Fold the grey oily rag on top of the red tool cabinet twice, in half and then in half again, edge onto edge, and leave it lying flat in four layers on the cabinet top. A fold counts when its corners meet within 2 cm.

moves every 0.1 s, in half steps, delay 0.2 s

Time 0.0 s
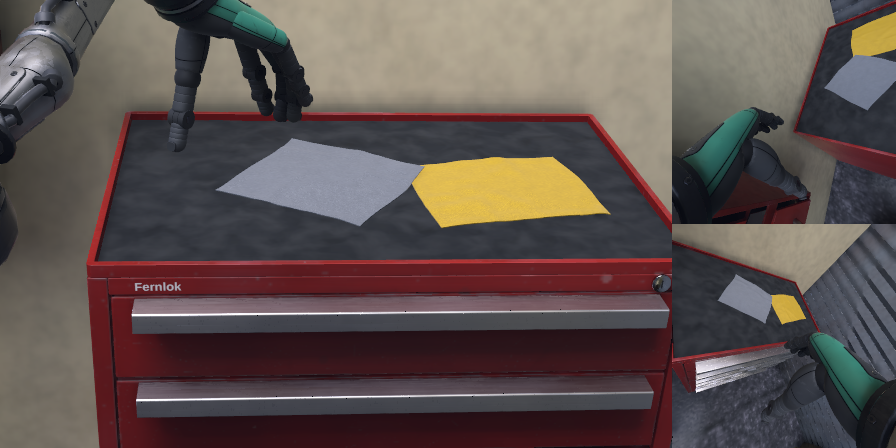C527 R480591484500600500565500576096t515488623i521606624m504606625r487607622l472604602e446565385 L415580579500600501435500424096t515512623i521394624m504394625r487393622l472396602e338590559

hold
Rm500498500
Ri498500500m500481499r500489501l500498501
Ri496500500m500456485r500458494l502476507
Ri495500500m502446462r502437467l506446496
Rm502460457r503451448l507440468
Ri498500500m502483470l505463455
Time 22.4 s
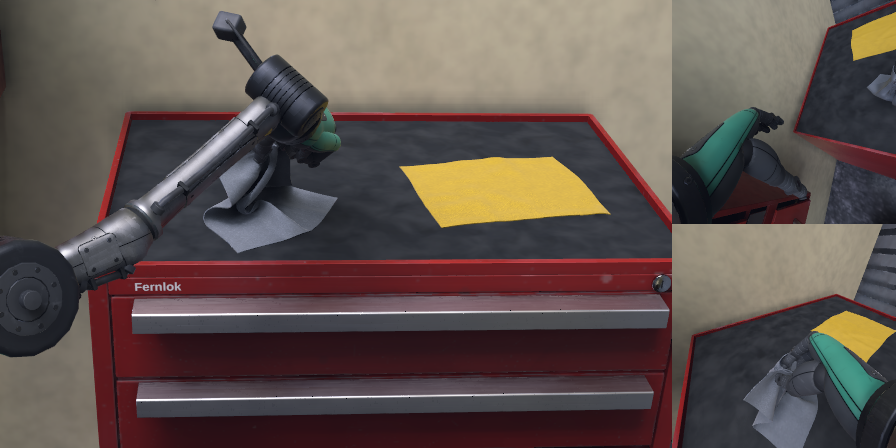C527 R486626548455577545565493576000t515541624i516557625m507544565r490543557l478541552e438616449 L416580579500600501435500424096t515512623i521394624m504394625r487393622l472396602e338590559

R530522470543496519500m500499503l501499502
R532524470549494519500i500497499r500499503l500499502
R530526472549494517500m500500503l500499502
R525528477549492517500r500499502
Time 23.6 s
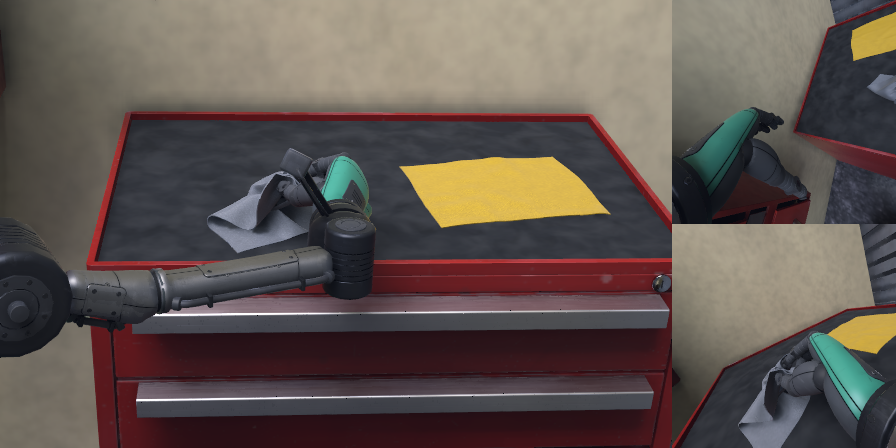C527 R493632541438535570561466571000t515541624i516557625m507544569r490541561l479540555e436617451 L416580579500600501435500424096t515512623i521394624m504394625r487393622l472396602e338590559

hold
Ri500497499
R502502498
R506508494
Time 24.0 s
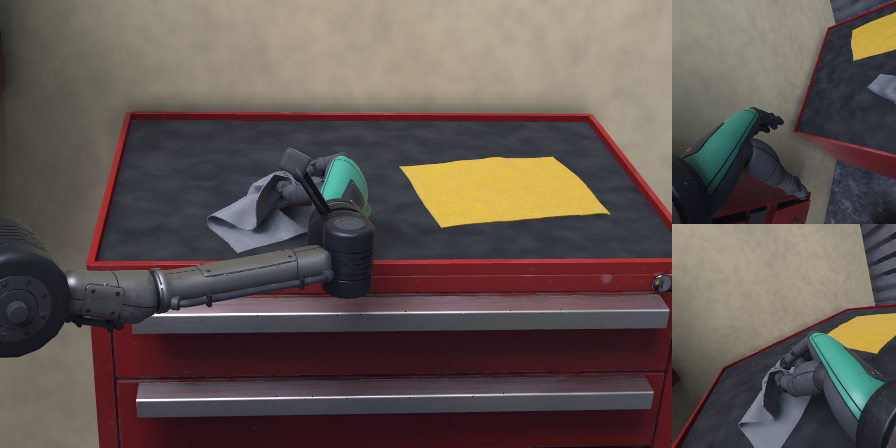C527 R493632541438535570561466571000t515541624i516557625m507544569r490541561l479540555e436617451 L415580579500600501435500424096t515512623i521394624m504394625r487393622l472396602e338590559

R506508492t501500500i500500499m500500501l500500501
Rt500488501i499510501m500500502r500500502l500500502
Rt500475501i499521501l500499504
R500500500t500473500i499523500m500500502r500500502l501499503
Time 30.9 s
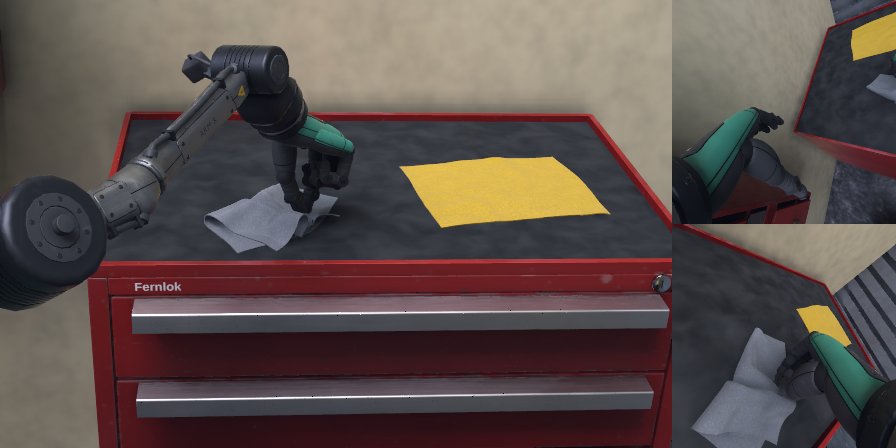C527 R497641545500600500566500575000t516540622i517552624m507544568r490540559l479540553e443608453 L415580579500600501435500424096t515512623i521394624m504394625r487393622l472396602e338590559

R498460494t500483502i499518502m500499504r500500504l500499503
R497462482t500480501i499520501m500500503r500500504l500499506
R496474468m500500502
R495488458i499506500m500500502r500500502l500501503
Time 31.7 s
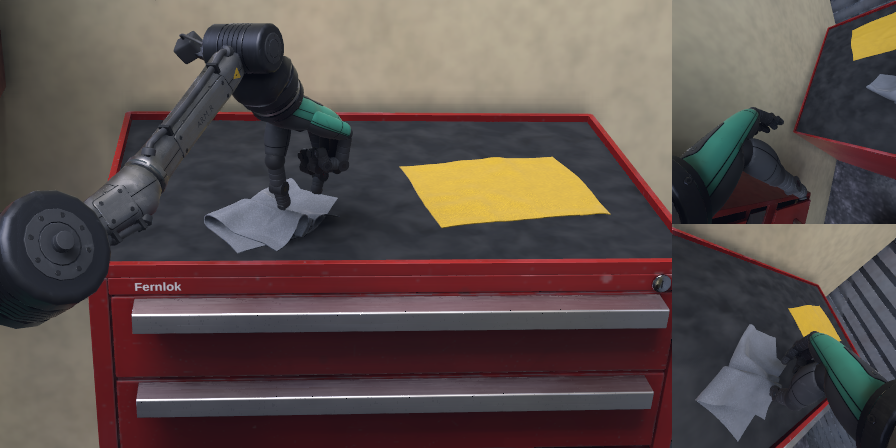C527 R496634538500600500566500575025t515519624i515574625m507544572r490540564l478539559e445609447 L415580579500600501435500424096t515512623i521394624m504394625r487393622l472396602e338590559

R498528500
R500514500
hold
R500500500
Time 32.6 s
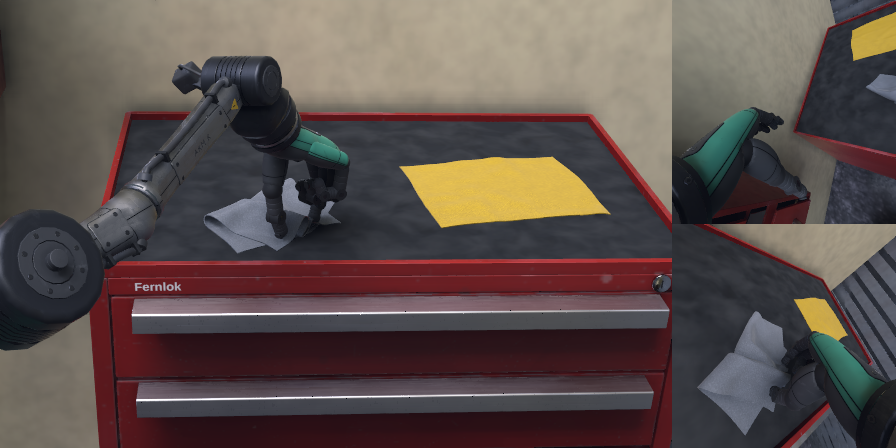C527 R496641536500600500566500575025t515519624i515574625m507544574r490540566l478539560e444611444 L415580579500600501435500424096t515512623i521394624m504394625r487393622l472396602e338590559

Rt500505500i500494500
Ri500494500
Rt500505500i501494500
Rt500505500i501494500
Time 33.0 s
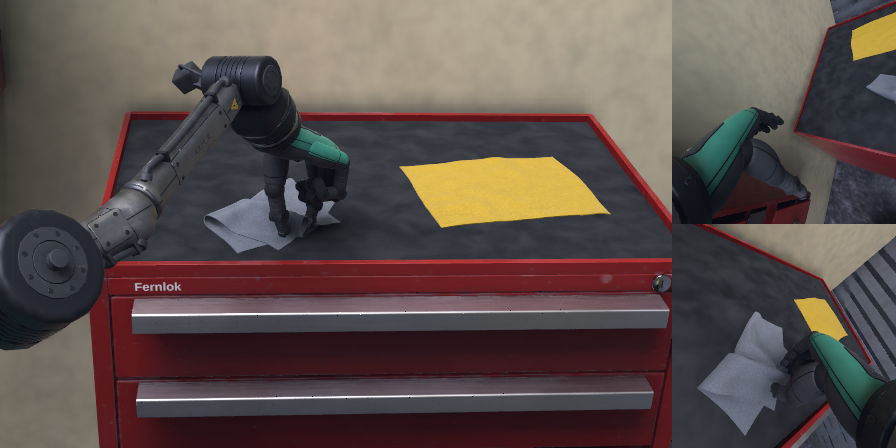C527 R496641536500600500566500575015t515525625i515567626m507544574r490540566l478539560e444611444 L415580579500600501435500424096t515512623i521394624m504394625r487393622l472396602e338590559

Rt500505500i501494500
Rt499505500i500495500
Rt499505500
Rt500505500
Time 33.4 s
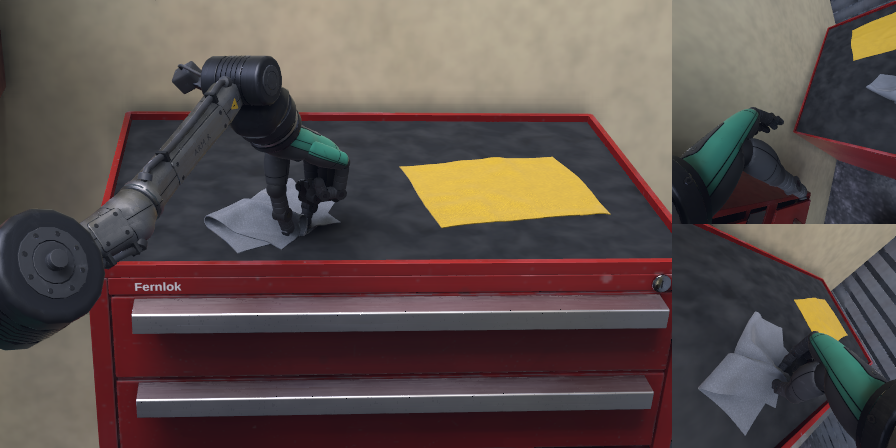C527 R496641537500600500566500575006t516531625i516559626m507544574r490540566l478539560e444611444 L415580579500600501435500424096t515512623i521394624m504394625r487393622l472396602e338590559

Rt501504499i501495499l501500499
Rt501508497i502490497m500500498r500500498l501501498
Rm500500497r500500497l501500497
Rt500505498i501494498m500500497l501500497
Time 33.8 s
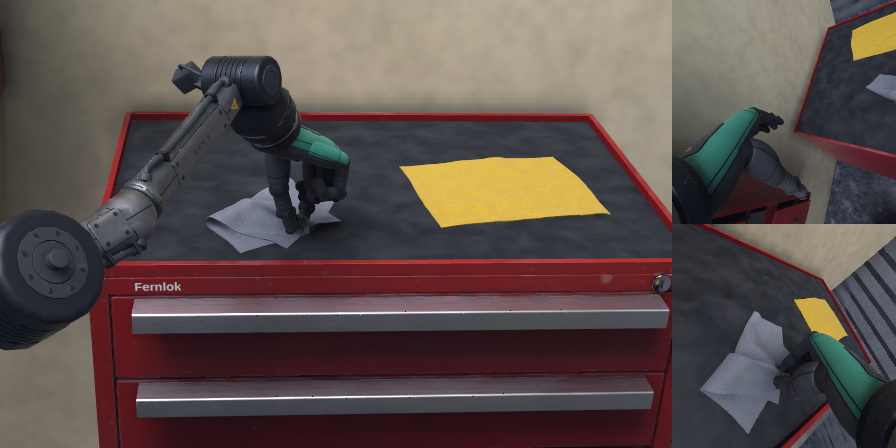C527 R496641537500600500566500575000t515536625i516556626m507544574r490540566l478539560e444611444 L415580579500600501435500424096t515512623i521394624m504394625r487393622l472396602e338590559

Rt500505499m500500497r500500497
Rm500500497r500500497l500500498
Rm500500497l500500498
Rm500500497r499501498l500501498
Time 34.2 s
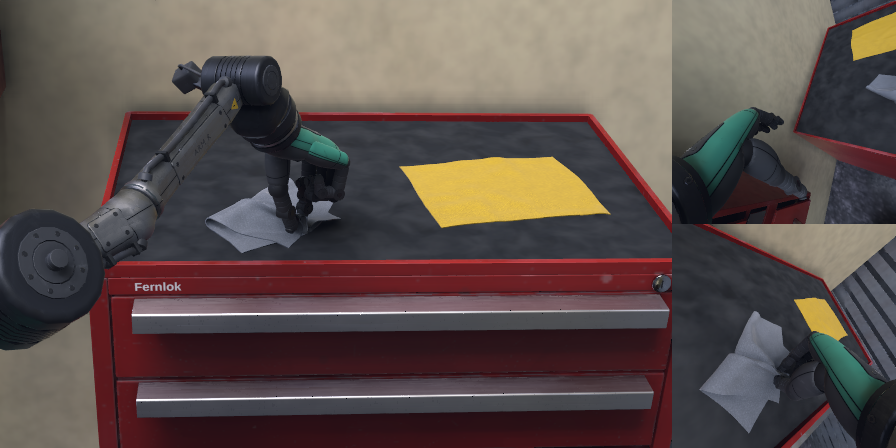C527 R496641536500600500566500575000t516536624i517553625m507544570r491540562l479539556e444611444 L415580579500600501435500424096t515512623i521394624m504394625r487393622l472396602e338590559

R498494502500498500500t500503499i500497499
R494484508500494500500t500502499m499500500r500501500l500501500
R489478515500490500500i500498500m500500502r500501501l500500501
R485482521500486500500t499501500m500499503r500500502l500500502
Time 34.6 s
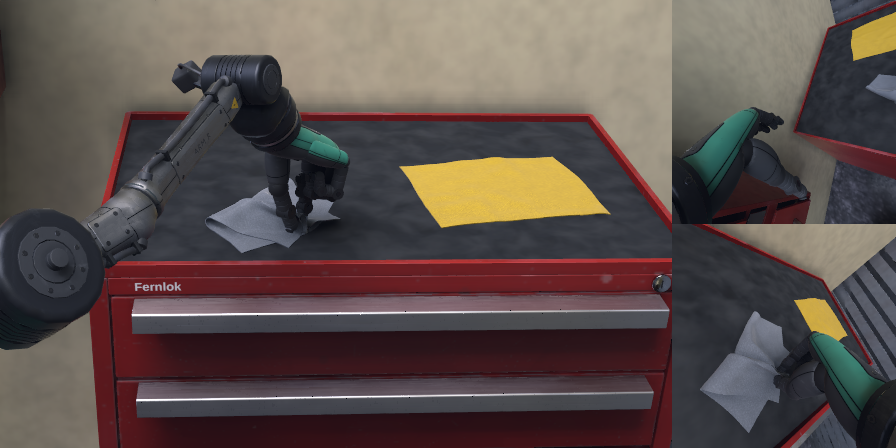C527 R496641537500600500565500576000t516536624i517553625m507544567r490541559l479540554e444611444 L416580579500600501435500424096t515512623i521394624m504394625r487393622l472396602e338590559

R485492521500486500500t500502500r500500502
R485502521500486500500m500500502r500500502
R489506517500490500500l501500501
R493506510500494500500m500500502r500500502
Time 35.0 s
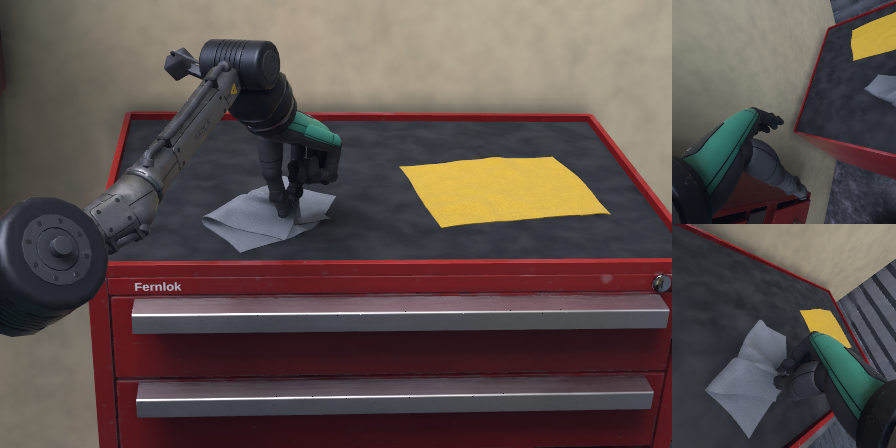C527 R493638540500600500559500581000t515536624i516553626m506543569r490541561l478540556e444609446 L415580579500600501435500424096t515512623i521394624m504394625r487393622l472396602e338590559

Rl500499501
Rl500499501
Rm500500501
Rt500504499i501496499l500500501
R496496506t500508498i501492498m500500499r500500499l500501499
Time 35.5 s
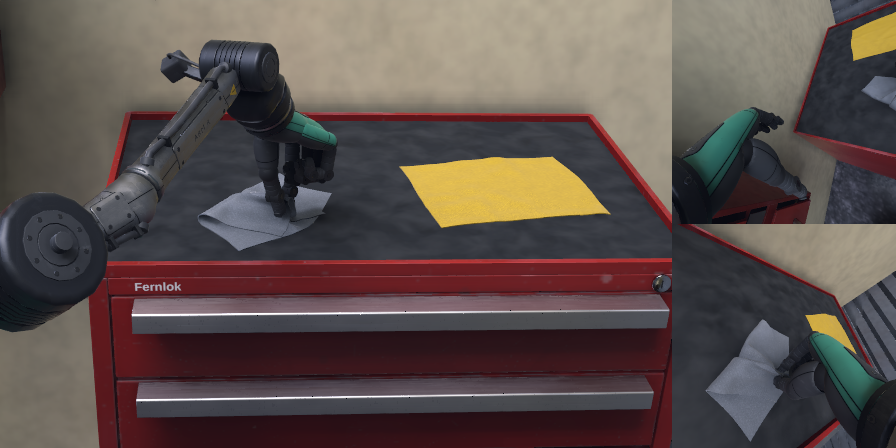C527 R492639542500600500555500583000t515536625i516553626m506543572r490541564l479539557e444609448 L415580579500600501435500424096t515512623i521394624m504394625r487393622l472396602e338590559

R493494512t501510497i502491496m500500497r500500497l501501497
R491500513i502490496
R493506512m500500498
R496506506t500504498i500496498m500499500r499500500l500500501
Rt500495500i499508500m500500503r500500502
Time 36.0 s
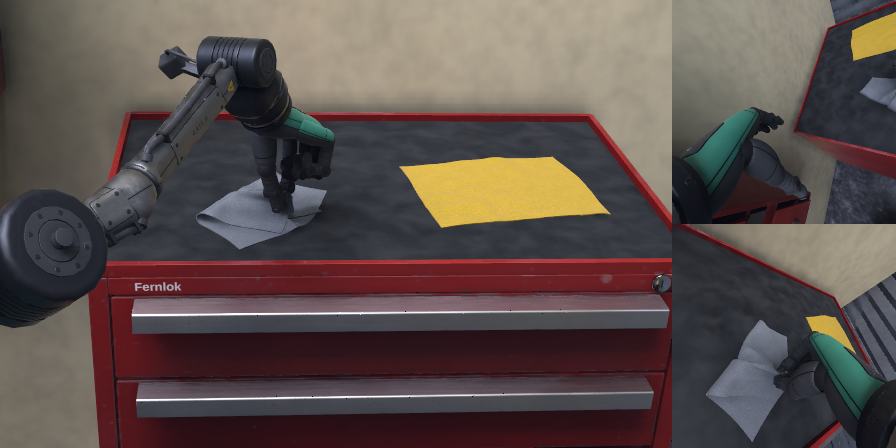C527 R491638544500600500555500583000t516537625i517552626m506543570r490541562l479540556e444609449 L416580579500600501435500424096t515512623i521394624m504394625r487393622l472396602e338590559

Rt499488500i498515500m500500505r500501503
Rt499487500i498516500m500501504r500501503l500500502
R500500500t500492500i499510500r500500502
Rt500497500l500500502
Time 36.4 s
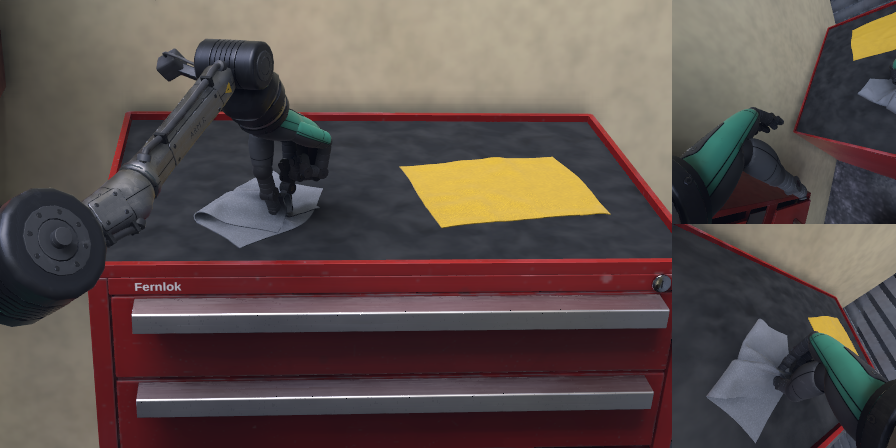C527 R490639545500600500555500583004t515532624i516559625m507543572r490541563l479540556e443609450 L416580579500600501435500424096t515512623i521394624m504394625r487393622l472396602e338590559

Rr500499501
Rr500499501
Rl500499501
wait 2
R504476496
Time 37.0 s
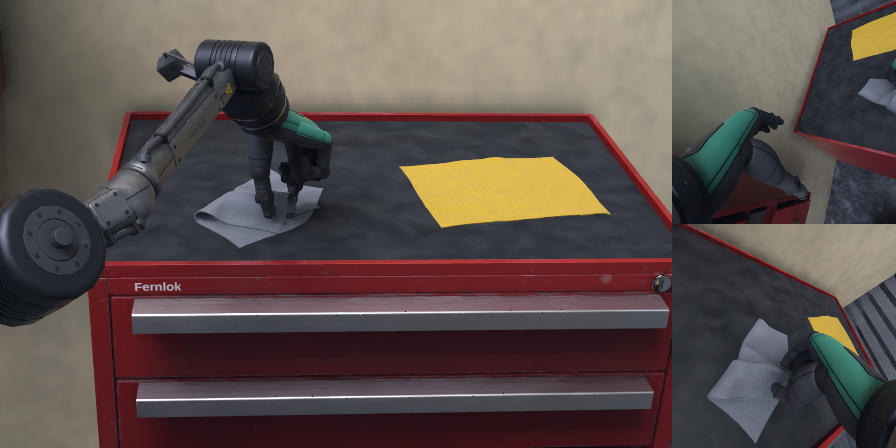C527 R491639545500600500555500583017t515524624i515569625m507544574r490540566l478540559e443609450 L415580579500600501435500424096t515512623i521394624m504394625r487393622l472396602e338590559

R511456489502500502500
R534452470506498506500
R555468449507494512500t500497500i500503500
R568478440507494512500t500491500i500509500
R564482444507494512500t500491500i500509500
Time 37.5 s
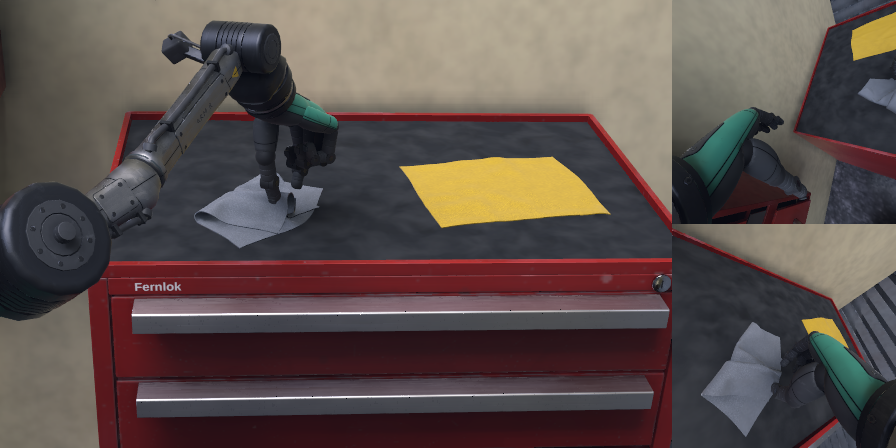C527 R493633543498600501555500584017t515524624i515569625m507544574r490540566l478539559e445607449 L415580580500600501435500424096t515512623i521394624m504394625r487393622l472396602e338590559

R551486457505496510500
R536488468506496508500t500497500
R517494483
hold
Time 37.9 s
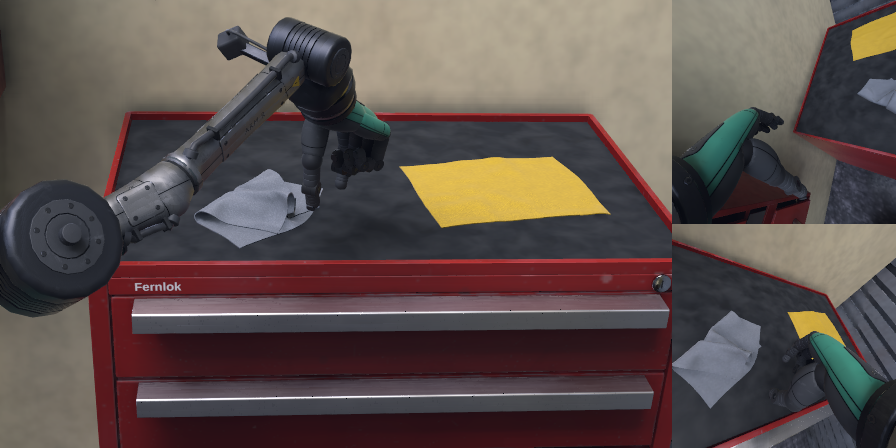C527 R505629532490599506551500586030t515516624i515578625m507544574r490540566l478539559e449603444 L416580579500600501435500424096t515512623i521394624m504394625r487393622l472396602e338590559

R500498500
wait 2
Rt500498501i500503500m500500501
Rt500487501i500517498m499504513r500500506l501500502
Rt498470496i502533492m498524533r498507527l501500517
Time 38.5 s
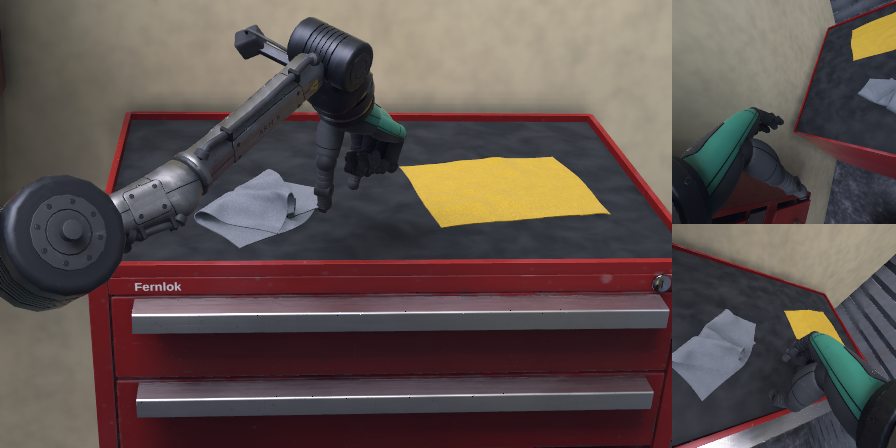C527 R507628530488599508551500586032t515514624i515579625m507544574r490540566l478539559e449602444 L415580579500600501435500424096t515512623i521394624m504394625r487393622l472396602e338590559

Rt498460488i505540486m497564537r495543547l497519540
Rt500465484i506533484m499577519r499575536l492561538
R500500500t501478485r499575511l490580508
Rt501491492l493564483
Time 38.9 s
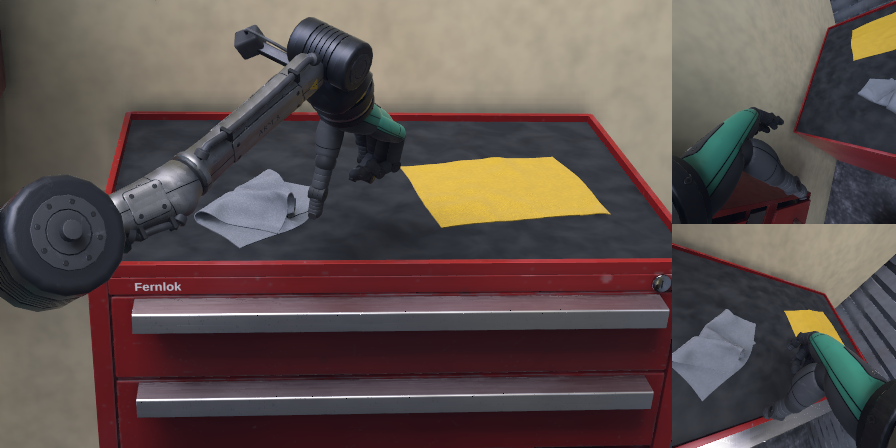C527 R507628530488599508551500586090t513485621i517611618m504570610r489550597l479540581e449602444 L415580579500600501435500424096t515512623i521394624m504394625r487393622l472396602e338590559

Rt501497496i500502498m500510495l499526484
Rr500510494l501507493
R496500502t501505505i500494505m500496505r500498504l503494506
R490500507498500498500t500512509i500488510m500489510r500491508l502491509
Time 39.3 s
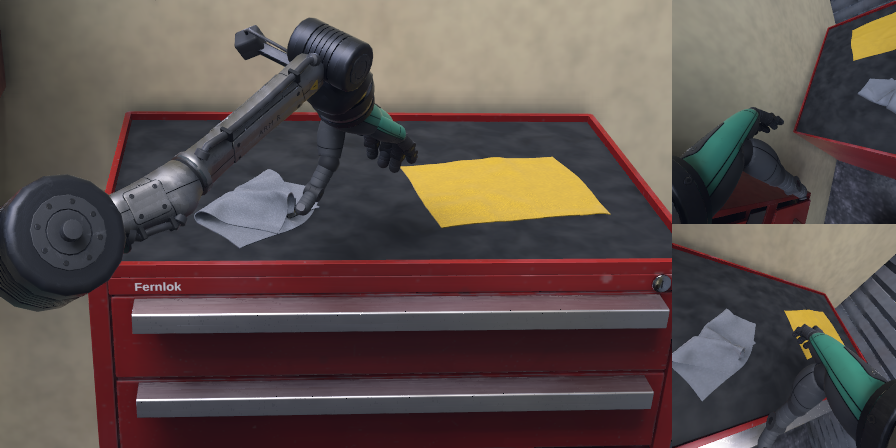C527 R507628530488599508551500586096t514464607i521629607m504626610r488623609l469620589e449602444 L415580579500600501435500424096t515512623i521394624m504394625r487393622l472396602e338590559

R485502511t500512509i500489509m500488509r500488509l501491508
R483502513498500498500t500510506i500488508m500488508r500487508l501490508
R483502511i500488508m500488508r499488507l500490508
R483502511500500498500t500504502i500489507m500489506r499489505l500490507
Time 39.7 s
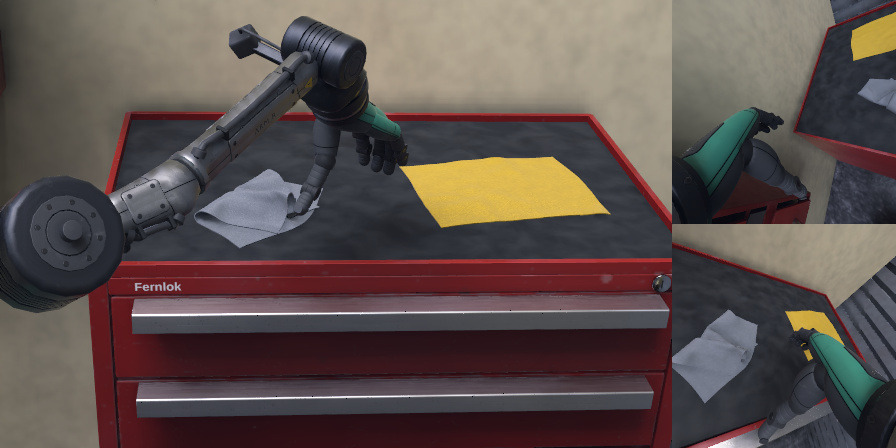C527 R506628531489599507551500586096t515471613i521621614m504621616r488620613l471615594e449603444 L416580579500600501435500424096t515512623i521394624m504394625r487393622l472396602e338590559

R483502511498500498500t500503502i500488505m500488503r500489502l500490506
R483502511498500498500t500505503i500486503m500488501r500489501l501491505
R483500513t500508504m500488500r500488500l501490504
R483502513500500498500t500508504i500491500m500488500r500488500l501491503
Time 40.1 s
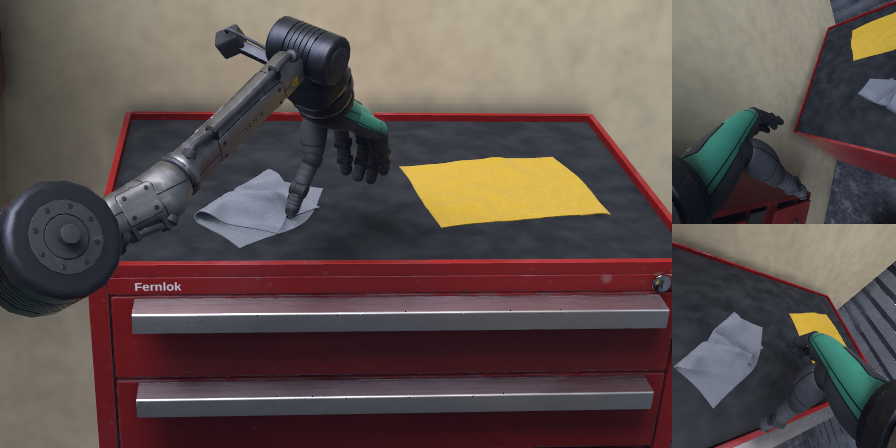C527 R503629533490599506551500586096t515480619i521608623m504607625r487605621l472602604e448604444 L415580579500600501435500424096t515512623i521394624m504394625r487393622l472396602e338590559

R483500513498500496500t500511503i500489500m500488500r500488500l500492502
R483500511t500510502i500489500m500488500r500489500l500492501
R483500511t500509501i500490500m500495500r500495500
R483502511500500498500t500510500i500496500m500495500r500496500l500497500
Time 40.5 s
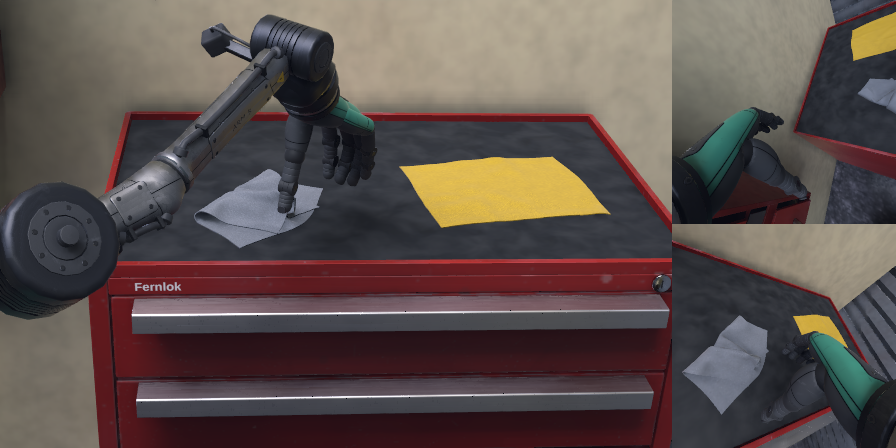C527 R499630536492600505551500586084t515490624i521591626m504589625r487588622l473589609e447605445 L415580579500600501435500424096t515512623i521394624m504394625r487393622l472396602e338590559

R483502511498500498500t500511500i500497500
R483502511498500498500t500511500i500498500
R485502513t499500500i500499500
R485502513498500498500t500504500i500496500m500498500
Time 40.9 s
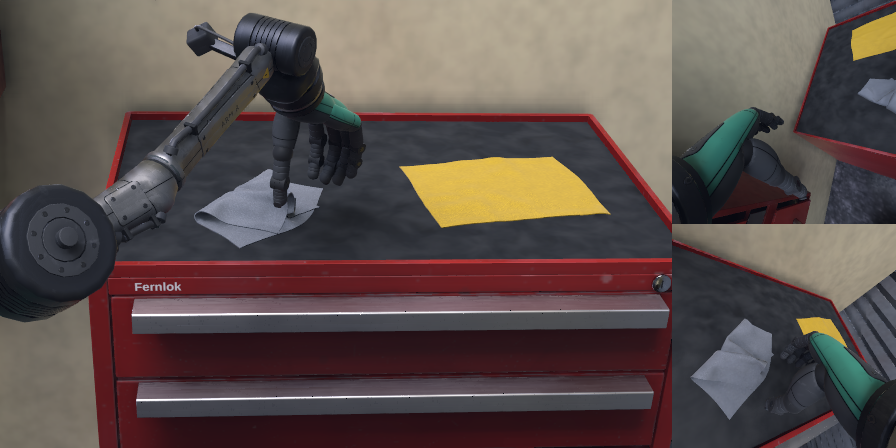C527 R497630538493600505551499586065t515502625i521582626m504582625r487581622l473583609e447606446 L415580579500600501435500424096t515512623i521394624m504394625r487393622l472396602e338590559

R485502511t500502500i500499500m499500500
R483502511498500498500t500504500
R481502513500500498500t500501500
R481500513500500498500t500505500i500498500m500499500
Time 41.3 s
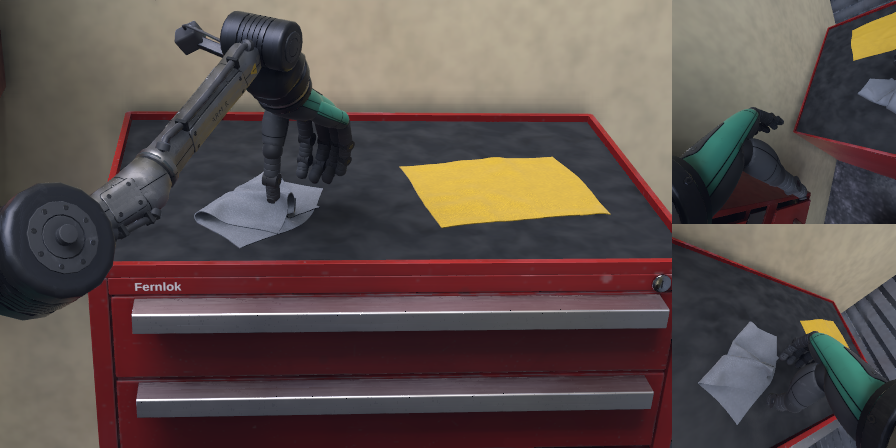C527 R494631541494600503551500586056t515508625i521579626m504579625r487580622l473583609e446606448 L415580579500600501435500424096t515512623i521394624m504394625r487393622l472396602e338590559

R483500511498500498500t500502500i500501500m501500500
R485502511498500498500t500503500i500499500m501499500
R485502513t500501500i500502500m500501500
R483502513500500498500i500501500
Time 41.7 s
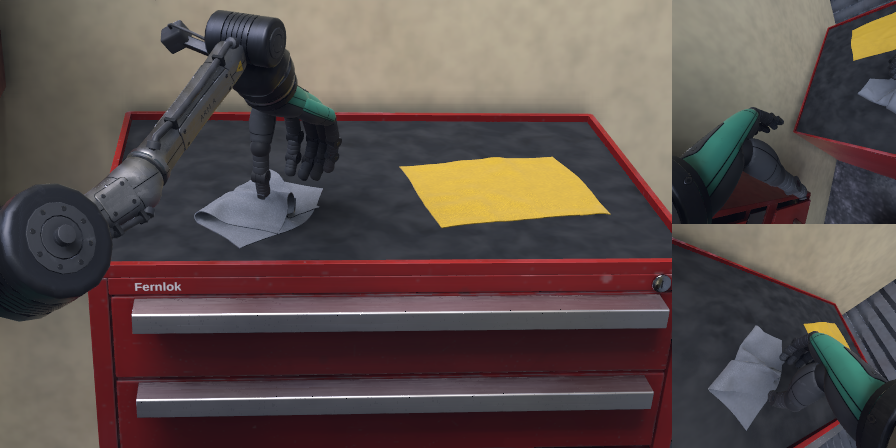C527 R490631543496600503551500586052t515512625i521578626m503580625r487580622l473583609e445607449 L415580579500600501435500424096t515512623i521394624m504394625r487393622l472396602e338590559

R483502511498500498500
R483502511498500498500
R483500511498500496500
R483502513
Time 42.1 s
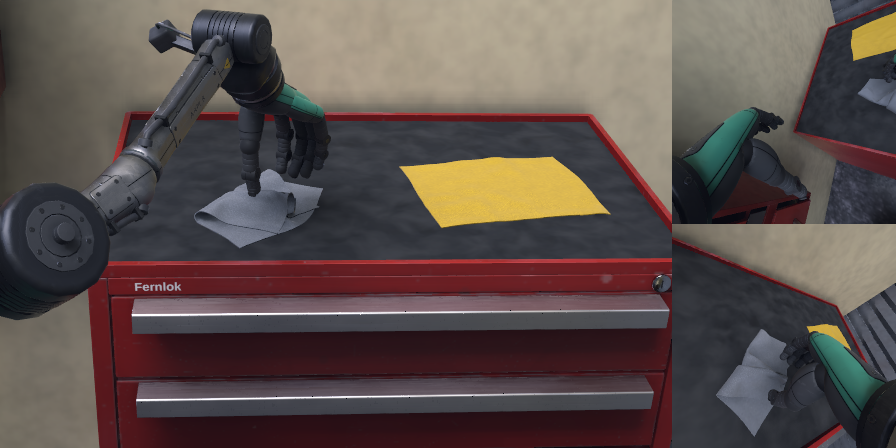C527 R487631546497600502551500586051t515514625i521580626m504580625r487580622l473583609e444608450 L416580579500600501435500424096t515512623i521394624m504394625r487393622l472396602e338590559

R483504511
R485506511498500498500
R487510509
R490512507
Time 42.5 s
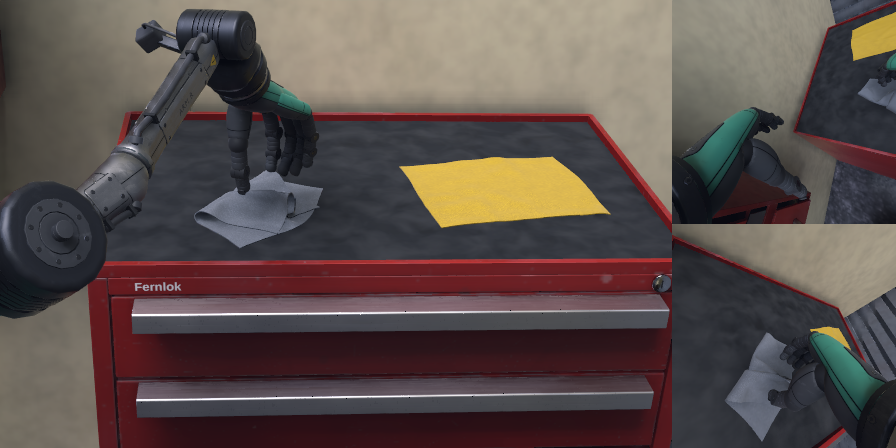C527 R484632548499600501551500586052t515514625i521580626m504580625r487580622l473583609e443608452 L415580579500600501435500424096t515512623i521394624m504394625r487393622l472396602e338590559

R492516506
R494518504
R498520502
R500520500
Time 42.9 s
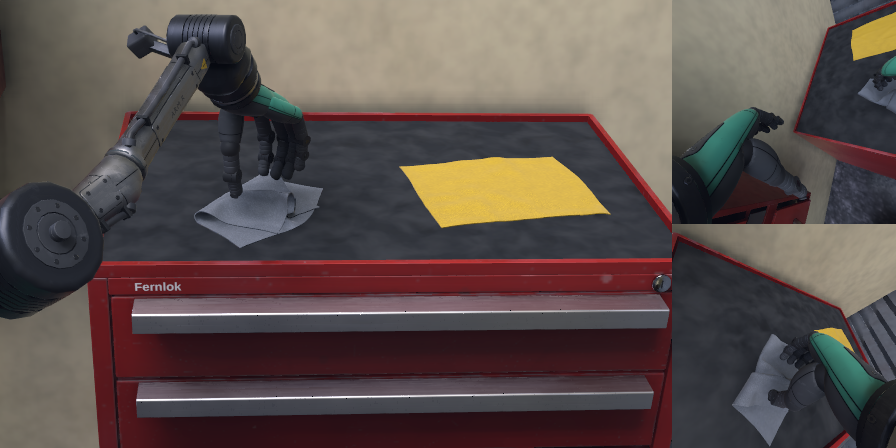C527 R482635550500600500551500586052t515514625i521580626m504580625r487580622l473583609e442609453 L415580579500600501435500424096t515512623i521394624m504394625r487393622l472396602e338590559

R500518500
R498518500
R498514500
hold
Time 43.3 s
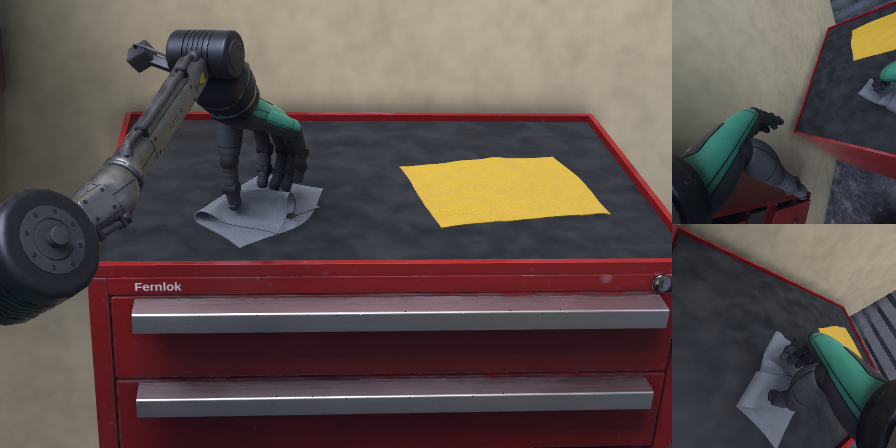C527 R481639550500600500551500586052t515514625i521580626m504580625r487580622l473583609e441610452 L415580579500600501435500424096t515512623i521394624m504394625r487393622l472396602e338590559

R500502500
hold
hold
hold
R500500500
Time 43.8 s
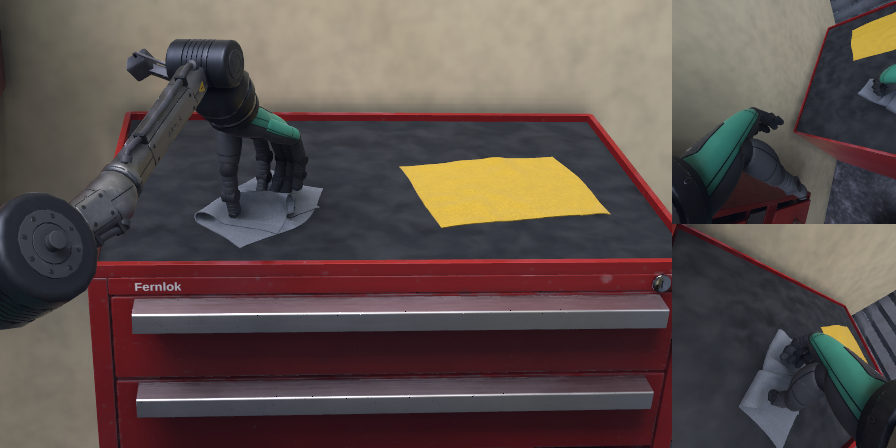C527 R481641550500600500551500586052t515514625i521580626m504580625r487580622l473583609e441611452 L415580579500600501435500424096t515512623i521394624m504394625r487393622l472396602e338590559

R500504500
R500506500
R500506498
R500504498
R500506500
R500508500
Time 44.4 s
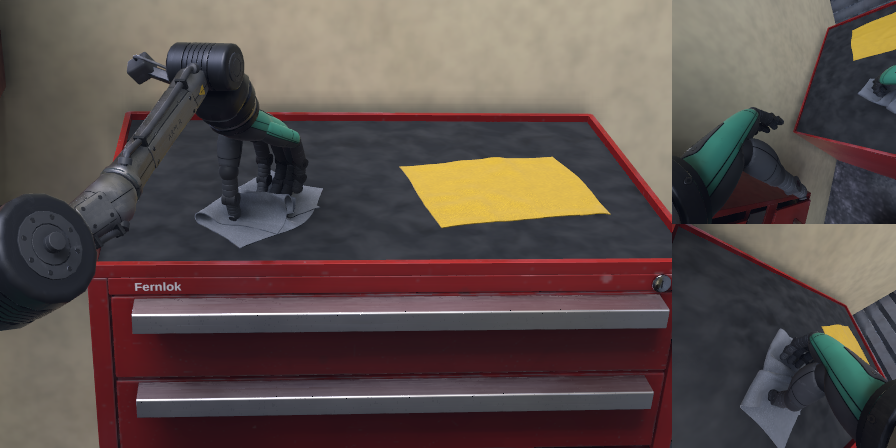C527 R481642550500600500551500586052t515514625i521580626m504580625r487580622l473583609e440611452 L415580579500600501435500424096t515512623i521394624m504394625r487393622l472396602e338590559

hold
hold
hold
Rt500494500i500505500m500505500r500505500l500502500
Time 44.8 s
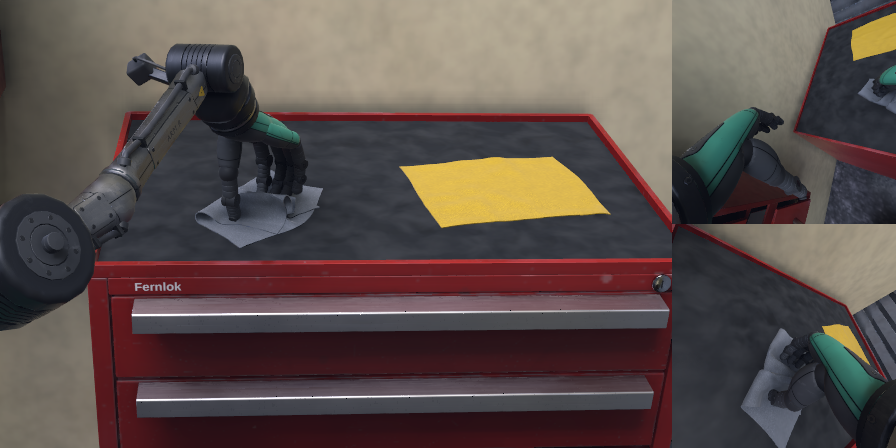C527 R481642550500600500551500586052t515514625i521580626m504581625r487580622l473583609e440611452 L415580579500600501435500424096t515512623i521394624m504394625r487393622l472396602e338590559

R498506500i500506500
R496506502t500492499i500506499m500506500r500505500l500505500
Rt500489499i500509499m501508500r500506500l500506499
R496506502t501491499r500504500
R496506502t501487499i500508500m501512500r500508500l500506498
